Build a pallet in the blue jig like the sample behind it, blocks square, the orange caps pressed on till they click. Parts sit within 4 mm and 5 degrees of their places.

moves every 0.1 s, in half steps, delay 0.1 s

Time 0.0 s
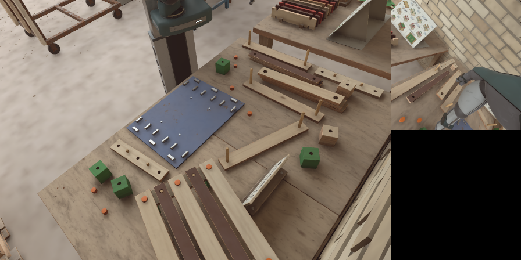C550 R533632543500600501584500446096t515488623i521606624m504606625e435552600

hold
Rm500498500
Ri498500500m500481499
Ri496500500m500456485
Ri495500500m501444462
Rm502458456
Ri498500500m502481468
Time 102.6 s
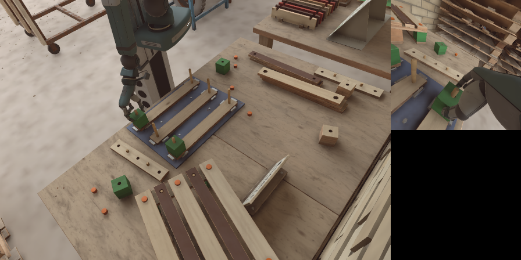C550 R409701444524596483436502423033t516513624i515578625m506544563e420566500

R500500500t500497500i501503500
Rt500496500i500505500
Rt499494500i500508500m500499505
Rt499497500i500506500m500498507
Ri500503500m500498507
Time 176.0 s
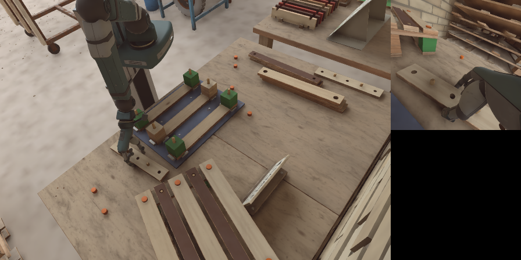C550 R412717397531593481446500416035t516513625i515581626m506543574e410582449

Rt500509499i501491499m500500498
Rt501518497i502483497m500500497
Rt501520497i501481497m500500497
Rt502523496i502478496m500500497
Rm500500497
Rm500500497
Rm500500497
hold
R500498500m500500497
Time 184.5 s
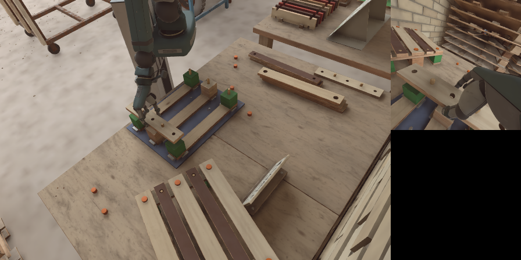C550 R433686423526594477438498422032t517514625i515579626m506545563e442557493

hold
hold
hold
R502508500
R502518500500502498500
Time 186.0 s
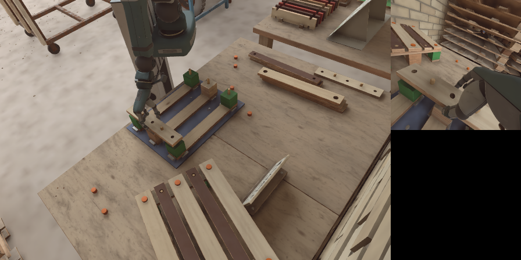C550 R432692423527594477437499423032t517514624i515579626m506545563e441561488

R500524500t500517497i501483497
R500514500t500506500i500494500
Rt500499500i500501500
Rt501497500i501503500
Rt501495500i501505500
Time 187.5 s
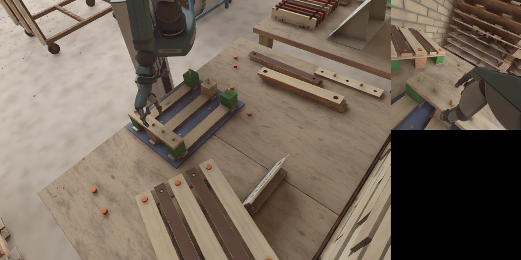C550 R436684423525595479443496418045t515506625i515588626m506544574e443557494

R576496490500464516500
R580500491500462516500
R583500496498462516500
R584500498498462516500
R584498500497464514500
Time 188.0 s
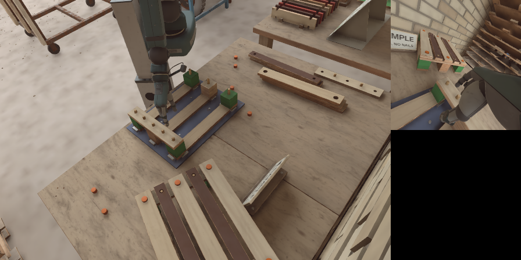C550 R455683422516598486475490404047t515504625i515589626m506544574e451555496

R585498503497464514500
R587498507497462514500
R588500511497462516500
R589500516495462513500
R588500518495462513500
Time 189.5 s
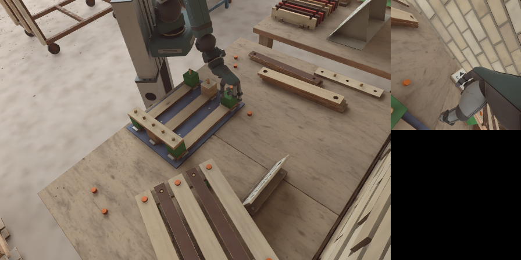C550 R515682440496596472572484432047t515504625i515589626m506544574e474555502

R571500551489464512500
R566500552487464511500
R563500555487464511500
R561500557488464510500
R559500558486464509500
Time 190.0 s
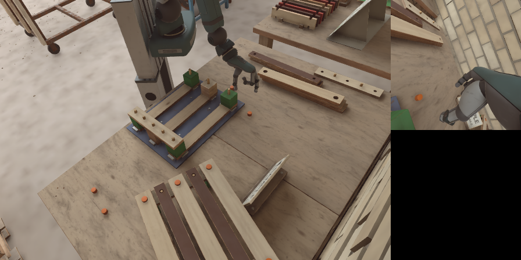C550 R531682452497592460591486462047t515504625i515589626m506544574e480555506

R556502560486464509500
R555502557485464511500
R556500553483464511500
R565500547482464508500
R575500539482464508500
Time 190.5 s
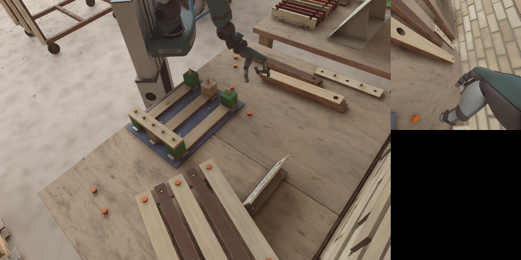C550 R545681466504585447600492495047t515504625i515589626m506544574e486556511

R580502534482466508500
R577502532484468507500
R563500529487474505500
R545500520489482504500
R524500512
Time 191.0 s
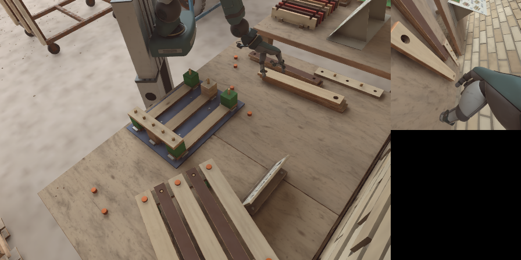C550 R564681473515576437597499522047t515504625i515589626m506544574e494559514

R509500506
hold
R502498502500500500500
hold
R500500500 B500500499
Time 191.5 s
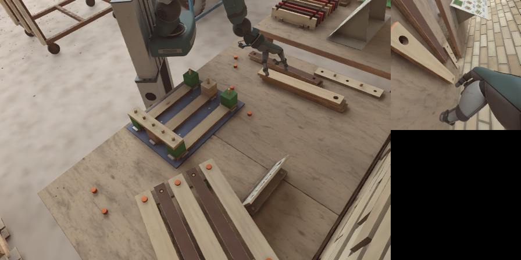C550 R566681474516576437597500525047t515504625i515589626m506544574e496560515

B505500489
B514500472
B522499459
R505504497 B524499461
R500500498 B519500472
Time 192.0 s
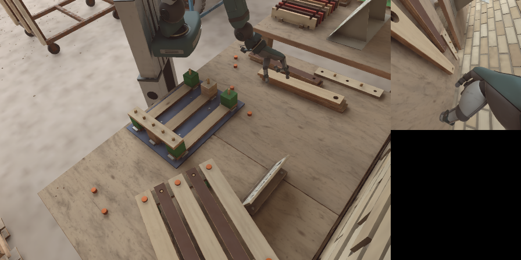C550 R564682460509576435599500514047t515504625i515589626m506544574e498560509

B510500490
R497496503
hold
hold
hold
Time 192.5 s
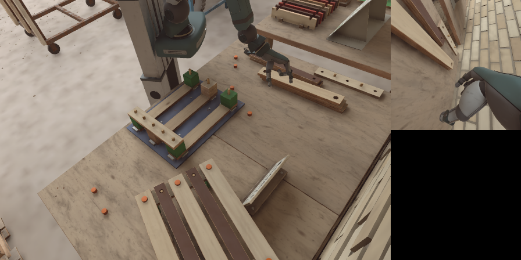C550 R566681456508576435599500512047t515504625i515589626m506544574e502559505

hold
hold
hold
hold
hold
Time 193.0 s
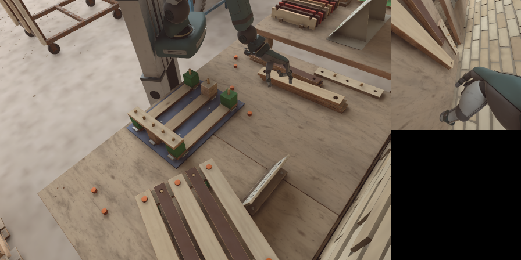C550 R565681455507576435599500511047t515504625i515589626m506544574e502559505

R519506506500496500500
R540512515500492500500
R567520523500488500500
R584526529500486500500
R595530535500484500500
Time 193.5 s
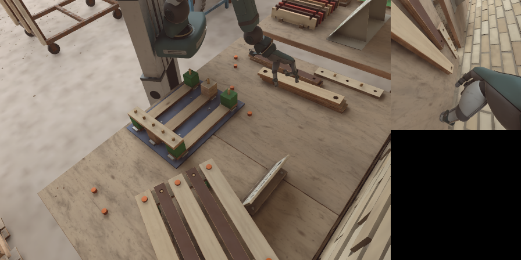C550 R575684459511576436599500517047t515504625i515589626m506544574e506562505

R598530536500484500500
R598528538500484500500
R598528538500484498500
R598528538500486498500
R598530538500486498500
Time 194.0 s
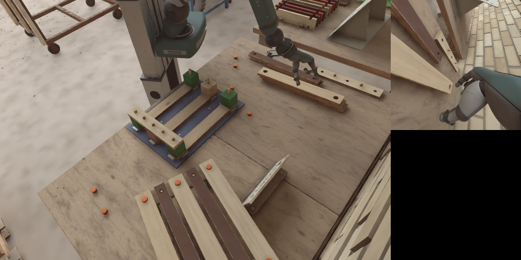C550 R600692468520576438595500530047t515504625i515589626m506544574e520573506

R600530539500486500500
R598528538500488500500
R598528538500488498500
R598530538500488498500
R600530539500490498500
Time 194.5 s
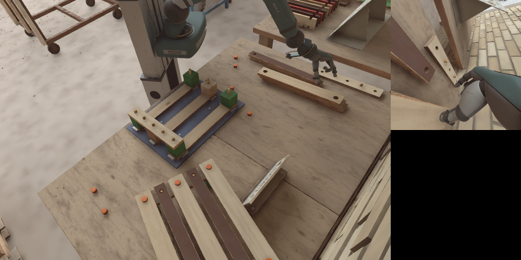C550 R625700477526576440591500541047t515504625i515589626m506544574e533587510

R598528536500490500500
R595528535500490500500
R589526534500492498500
R572520528500494498500
R549512521498494498500
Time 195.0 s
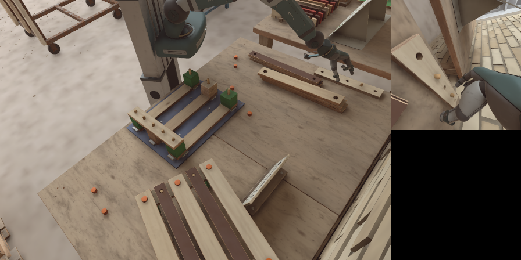C550 R649707486531576443588500548047t515504625i515589626m506544574e542606514

R524506512
hold
R502500502
hold
hold
hold
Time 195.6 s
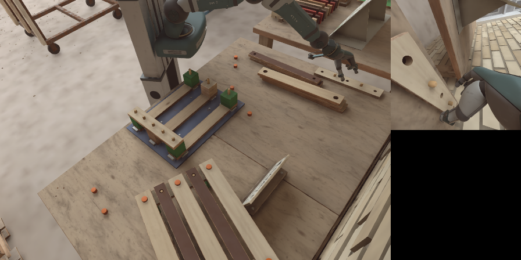C550 R654709488533575443587500550047t515504625i515589626m506544574e545613515

R500512498
R501524496
R500534498502502500500
R500534500
R500528500500500500500
R500520500
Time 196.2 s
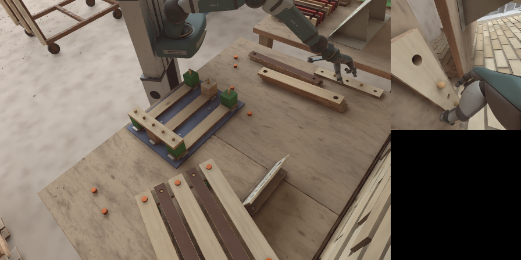C550 R654714488532576443587500549047t515504625i515589626m506544574e545618515

R500510500
hold
hold
Rt500505500i500495500
Rt500511500i500489500
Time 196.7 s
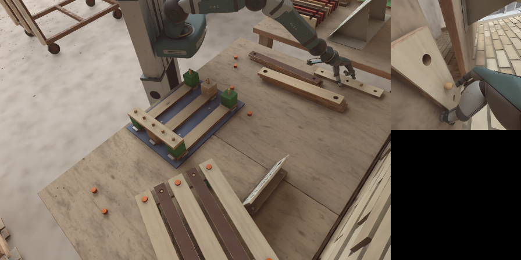C550 R654717488532576443587500549047t515504625i515589626m506544574e546620515

Rt500511500i500489500
Rt500510500i500489500
Rt500502500i500497500
Rt501510499i501489499m500500497
Rt501518497i501481497
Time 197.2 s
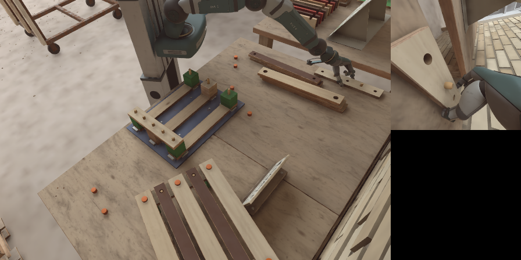C550 R654717488532576443587500549037t515511625i515582626m506544574e546620515

Rt501520497i502480497m500500497
Rt501522497i502478496m500500497
Rt501522497i502477496m500500497
Rm500500497
Rm500500497
hold
R500498500m500500497
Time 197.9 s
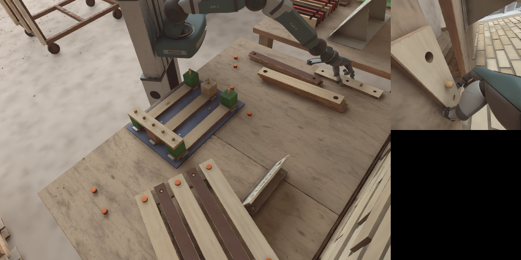C550 R654717488532576443587500549035t515512624i515580626m507544567e546620515

R500486500
R497470497m500500497
R486450489500502500500
R477436476500504500500
R462428461500508500500m500501499
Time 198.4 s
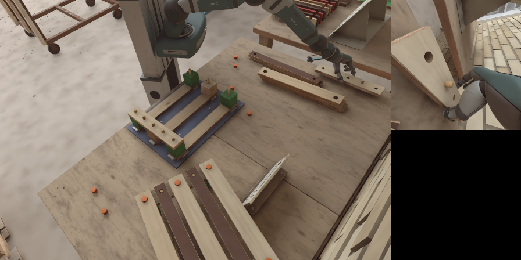C550 R653710487532576443588500548035t516512624i515580626m507544564e545615515

R450426450500510500500
R444424447500510500500
R443424444500510502500
R445426445500510502500
R448432447500510500500
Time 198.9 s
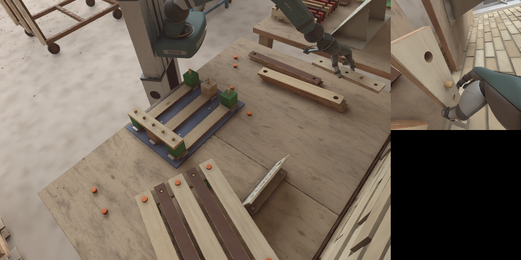C550 R640691474527575440591500541035t516512624i515580626m507545563e537594510

R458448458500508500500
R472462471500506500500
R485480482
hold
hold
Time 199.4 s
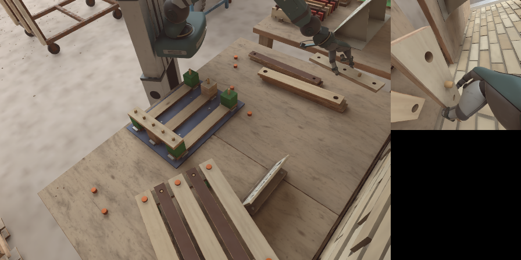C550 R632681466524575439593500536035t516512624i515580626m507545563e529583508

hold
B499500501
Rt500522497 B495500507
B488500518
B478499532
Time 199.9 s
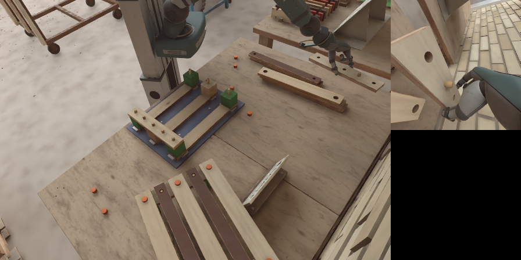C550 R632681468525575439593500537035t516512624i515580626m507545563e529583508

R497496505500500500500 B469499545
R497496505 B461498556
B455497565
R500498502 B451497572
B447496575
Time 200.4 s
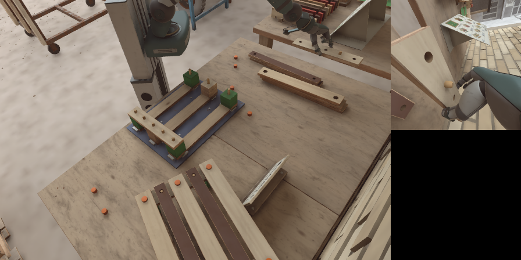C550 R623681508536576445584500554035t515512624i515580626m507545563e516583526

R498498502500500500500 B445496579
R498498502 B445496580
B447496576
B450496571
B455497564
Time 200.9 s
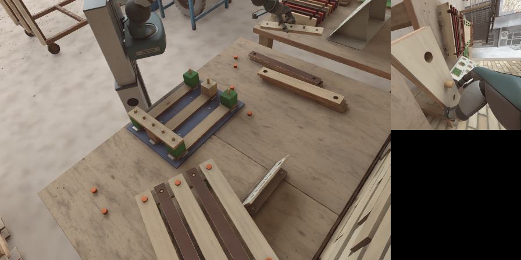C550 R596681562550576457565500576035t515512624i515580626m507545563e489583548

R500500498 B462498554
Rt499522496 B470498543
R502502498 B478499532
R502500498 B487499518
B493499506
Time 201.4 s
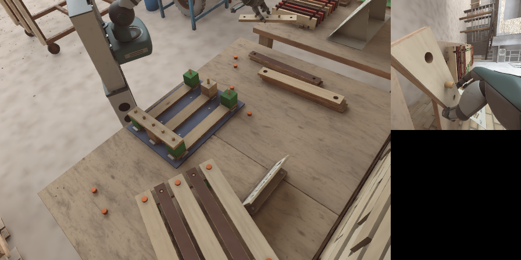C550 R573681588556575466552500585035t514512624i515580626m507545563e467583558

R502500498 B490499495
B479500486
B464500475
R493492494 B453501465
B443502459
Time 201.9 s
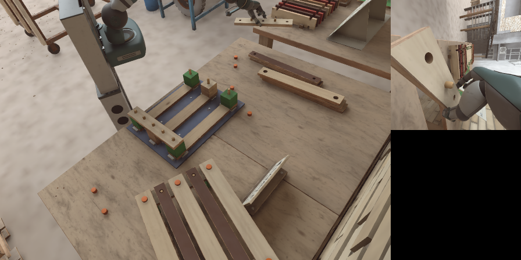C550 R565681576555576464555500583035t514512624i515580626m507545563e459583553

R500498498 B438502454
B434503453
B434503453
B435503454
B442502460
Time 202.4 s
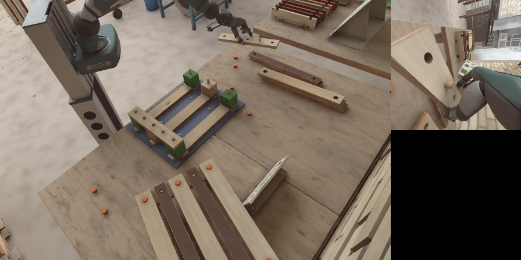C550 R539681536548575456568500574035t514512624i515580626m507545563e432583530

B449502464
B460502472
R502502500 B472501480
B487501491
R503502503
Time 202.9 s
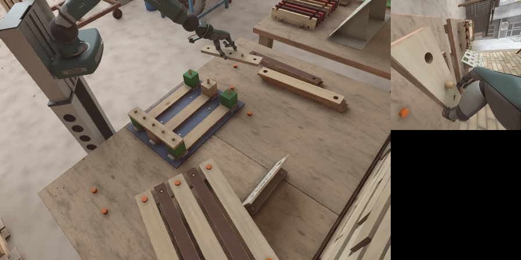C550 R518681512544575451575500566035t514512624i515580626m507545563e409583517

R504502501t501522497
hold
hold
hold
hold
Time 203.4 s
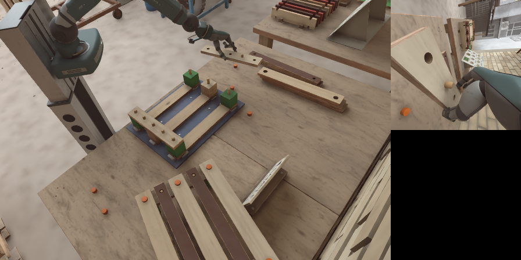C550 R519681512543575451575500566035t514512624i515580626m507545563e408583516

hold
hold
R495500497
R490502492500502500500
R478502481500504500500
R468504470502506500500
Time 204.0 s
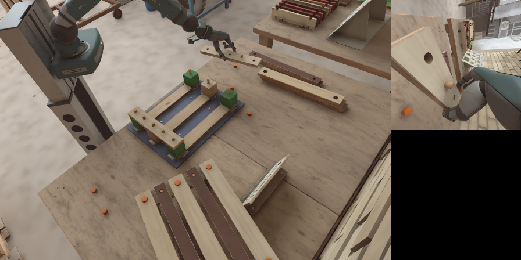C550 R518681512543575451575500566035t514512624i515580626m507545563e408583516

R456508459502508498500
R446508449502510498500
R437510441502512500500
R432510438502514500500
R435512440502514498500
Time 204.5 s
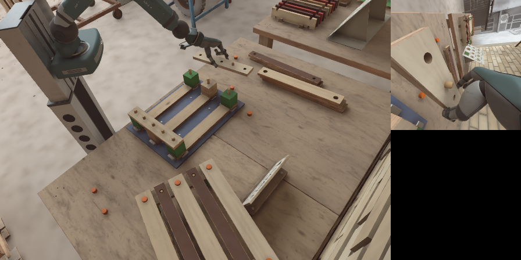C550 R506684501540576449580498560035t514512624i515580626m507545563e404577512

R443512444502514498500t502522497
R453508455502510500500
R463506465500508500500
R477504476500506500500
R487502485
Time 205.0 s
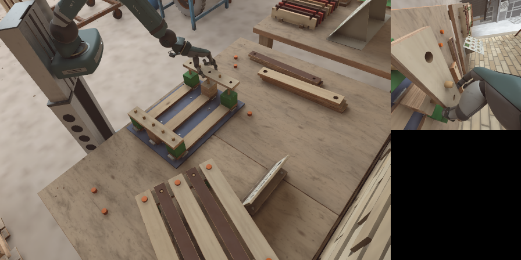C550 R493686488535577446586497551035t515512624i515580626m507545563e399573507

hold
R497498495
hold
hold
R500500500
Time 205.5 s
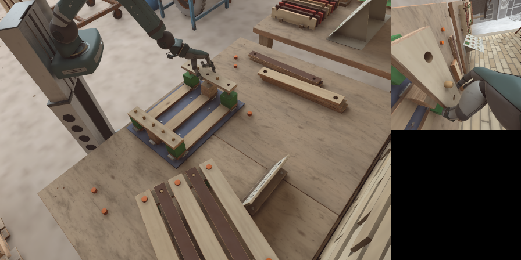C550 R491686486534577446587497550035t515512624i515580626m507545563e399573506

R500502500500500502500
R500506500
R500508500498498502500
R500510500498498502500
R500510500
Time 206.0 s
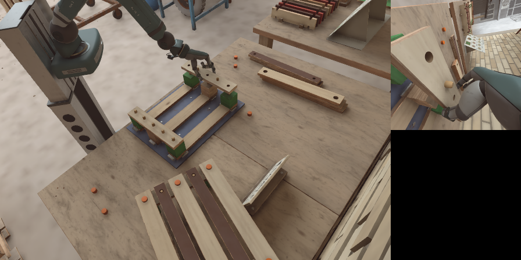C550 R491688486534577445586498551035t515512624i515580626m507545563e399573506

R498512500
R498512500
R500510500
R500506500
hold
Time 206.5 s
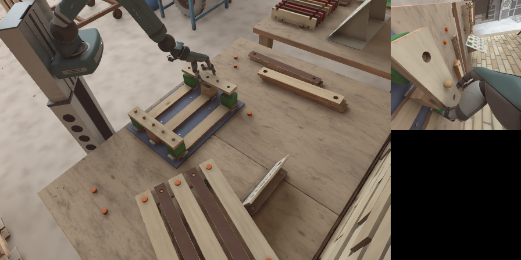C550 R491691486534577445586499551035t515512624i515580626m507545563e401575505

R498500500500500502500
hold
hold
R500504500
R500508500
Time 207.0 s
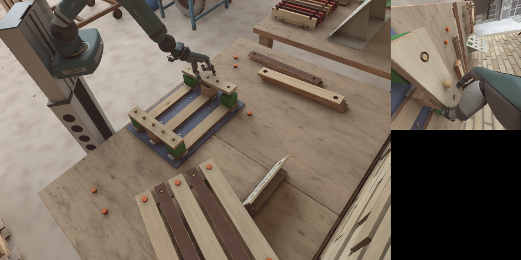C550 R491691486533577445586499551035t515512624i515580626m507545563e401575505

hold
R500504498
R500502500
R499500504500500500500
R498500502
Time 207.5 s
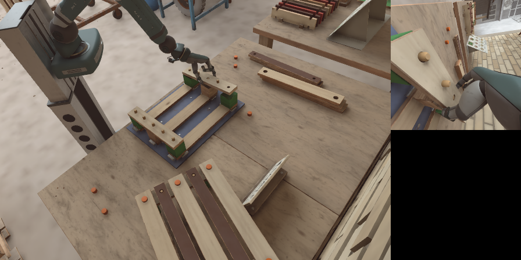C550 R491693486533577445586499551035t515512624i515580626m507545563e402576505

R494498499
R497500497
R501498496
hold
R500498500
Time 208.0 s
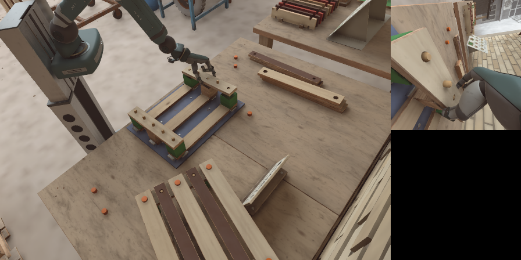C550 R491693486533577445586499551035t515513624i515580626m507545563e402576505

hold
hold
hold
R498508500t500522497
R498516500
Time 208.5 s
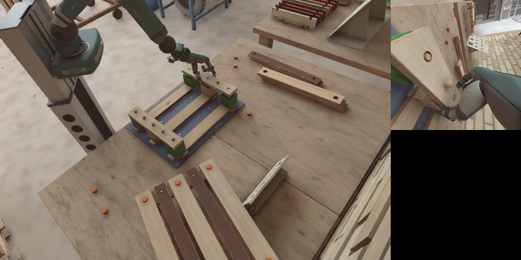C550 R491693486533577445586499551035t515513624i515580626m507545563e402576505

R500520500
R500518500t500516498i502483498
R500510500t500506500i501494500
Rt500499500i500501500
Rt501497500i500503500
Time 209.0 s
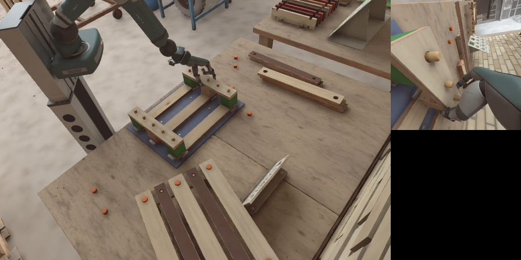C550 R491697486533577445586499551035t515512624i515581626m507545563e404579505

Rt501495500i500505500
Ri500505500m500499505
Rt500497500i500503500m500498507
Rt500499500m500498508
R500496500m500500506
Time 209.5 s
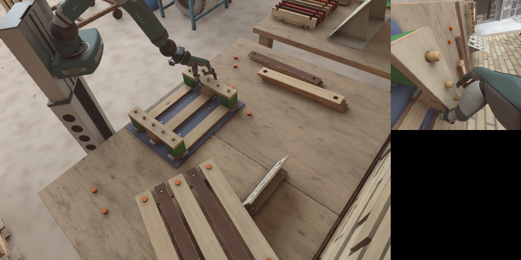C550 R491697486533577445586499551043t515507625i515587626m507543568e404579505

R500480500t500501500m500501504
R499458504m500501503
R501438521502498500500
R503430544505496503500t500498500i500502500
R506448575511494507500
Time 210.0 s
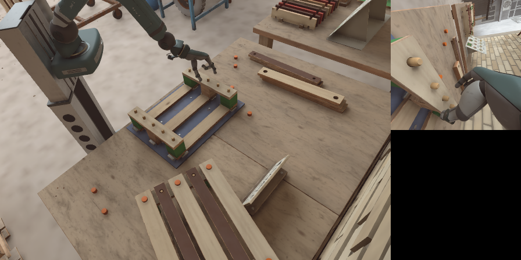C550 R491687489534577446585499552043t515507625i515587626m507543574e400574506

R508476600515492507500
R510494611514492509500
R511496615514492509500
R509494615514492509500
R509494608512492509500
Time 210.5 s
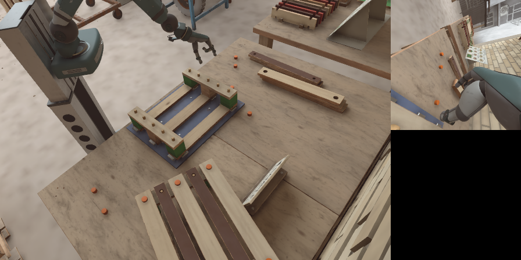C550 R492682515531585458582499558045t515505625i515588626m507544574e396569516

R507496588508494508500
R504498562507496506500
R501498533503498503500
hold
hold
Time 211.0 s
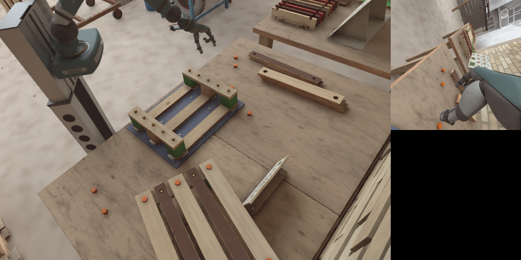C550 R493681531527589464579500561045t515505625i515588626m507544574e396570523

R502500502
B500500499
B501500494
B503500485
B507500473
R500500498 B510500460
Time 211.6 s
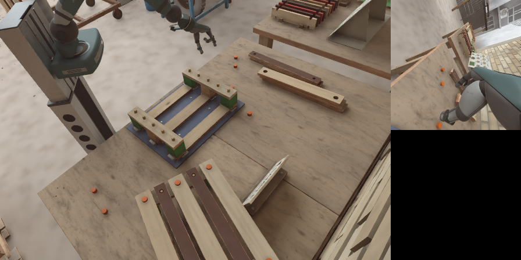C550 R494681530527589464580500560045t515505625i515588626m507544574e397570522

R501502496 B512499448
B514499437
B517499430
R500500498 B519498422
B520498415
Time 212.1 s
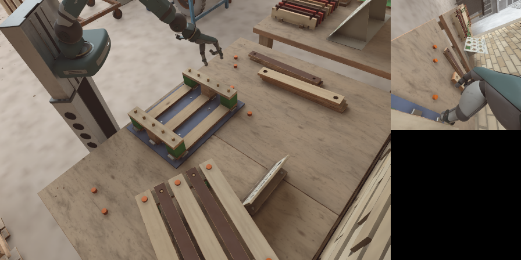C550 R500681500521589460589500546045t515505625i515588626m507544574e404570509

B521498410
B522498410
B522497408
B522497408
B522497411
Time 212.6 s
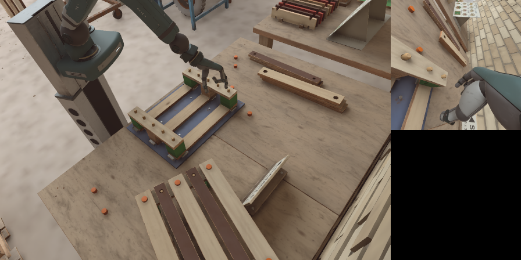C550 R499681450508589455598500518045t515505625i515588626m507544574e409570486

B521498419
B519498424
B517498431
B515498440
R500498500 B513498451
